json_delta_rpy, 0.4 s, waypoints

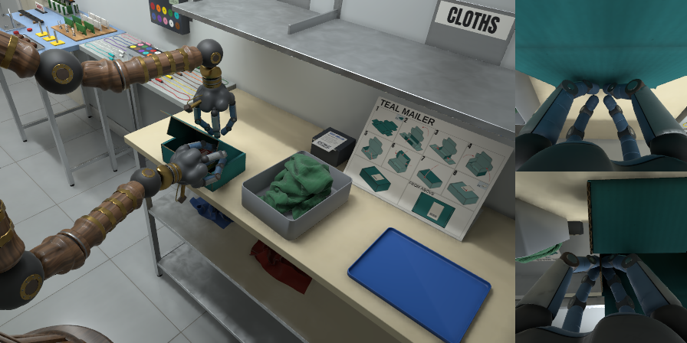R 730 -159 976, 98 -3 -20, 16 69 71, 9, tips 0 -15 178, 13 1 177, 2 13 178, -12 -2 177. L 825 -59 985, 9 0 -100, -68 73 -6, 18, tips 0 18 178, 18 0 178, 0 -20 179, -19 0 179. Base. Camera -28 -890 1733, 63 48 -61, 63 -78 4

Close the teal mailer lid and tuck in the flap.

{"right": {"position": {"x": -2.6, "y": 0.7, "z": -0.1}, "grip": 0.07, "thumb": {"thumb_x": 0.0, "thumb_y": -2.5, "thumb_z": -0.5}, "index": {"index_x": 2.5, "index_y": 0.0, "index_z": -0.8}, "middle": {"middle_x": -1.2, "middle_y": 2.4, "middle_z": -0.9}, "ring": {"ring_x": -3.7, "ring_y": 1.2, "ring_z": 0.0}}, "left": {"position": {"x": -2.3, "y": 0.6, "z": -4.4}, "rotation": {"roll": 0.0, "pitch": 0.2, "yaw": 0.0}, "grip": 0.13, "thumb": {"thumb_x": 0.0, "thumb_y": 6.5, "thumb_z": 3.0}, "index": {"index_x": 6.0, "index_y": 1.9, "index_z": 3.0}, "middle": {"middle_x": 0.0, "middle_y": -0.3, "middle_z": 0.1}, "ring": {"ring_x": 0.1, "ring_y": 0.0, "ring_z": 0.0}}, "base": {"forward": 0.0, "left": -0.1, "turn_left": 0.0}}
